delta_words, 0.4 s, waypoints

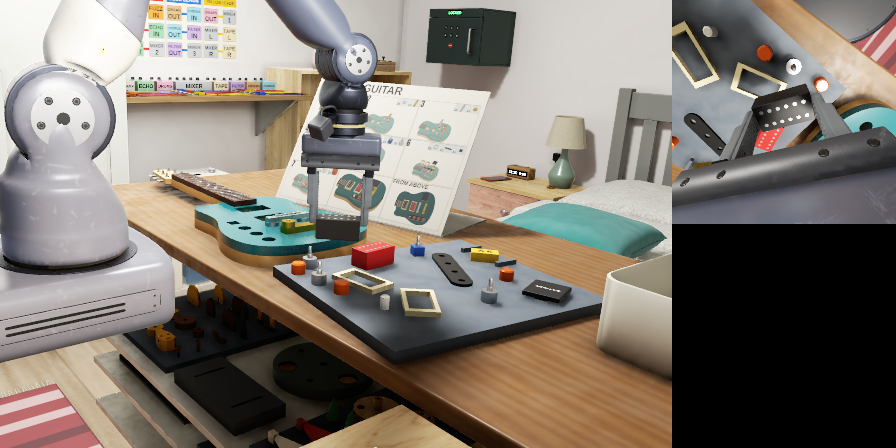R 15 240 930, 0 100 -1, -100 0 8, 63. Base. Camera 354, 1 26 97, 100 -4 0

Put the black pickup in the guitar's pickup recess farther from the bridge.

R left 65 down 1 away 131 ccw 17 close 8 B500500500
